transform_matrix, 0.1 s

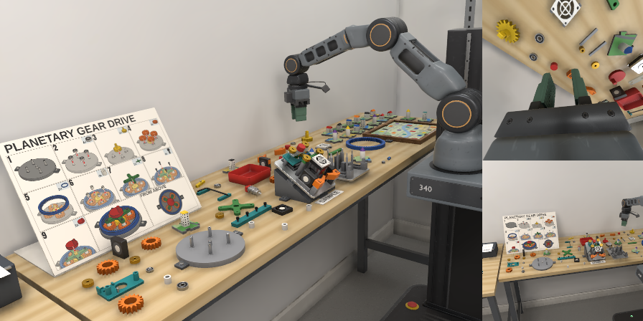R 67 -553 126, 0 0 -100, 59 81 0, 31. Base. Camera 1433 390 482, -71 -64 -29, -66 75 -7
matrix: -0.808 0.590 -0.004 0.067 0.590 0.808 0.005 -0.553 0.006 0.001 -1.000 0.126; gripper: 0.031
base: 0.000 0.000 0.000

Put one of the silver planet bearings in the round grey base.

matrix: -0.753 0.658 -0.004 0.036 0.658 0.753 0.005 -0.592 0.006 0.001 -1.000 0.106
